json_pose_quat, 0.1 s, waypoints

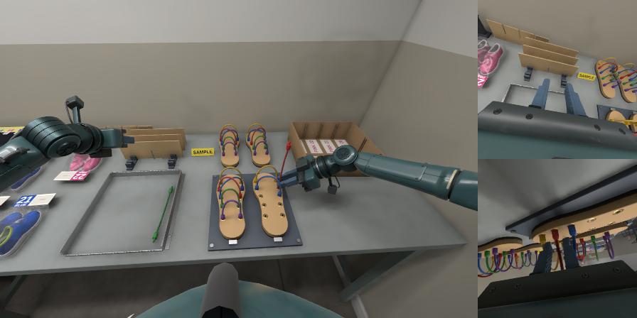R 527 -180 67, 22 74 -64, -96 29 0, 21. L 591 306 216, 80 -7 -60, -5 -100 5, 31. Base. Camera 113 -6 540, 75 -5 -66, -7 -100 0
{"right": {"position": [0.527, -0.180, 0.067], "rotation": [0.341, -0.541, 0.726, 0.254], "gripper": 0.021}, "left": {"position": [0.591, 0.306, 0.216], "rotation": [0.034, 0.895, -0.010, 0.445], "gripper": 0.031}, "base": [0.000, 0.000, 0.000]}

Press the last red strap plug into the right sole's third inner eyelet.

{"right": {"position": [0.514, -0.203, 0.112], "rotation": [0.440, -0.491, 0.726, 0.195]}, "left": {"rotation": [0.036, 0.893, -0.012, 0.449]}}
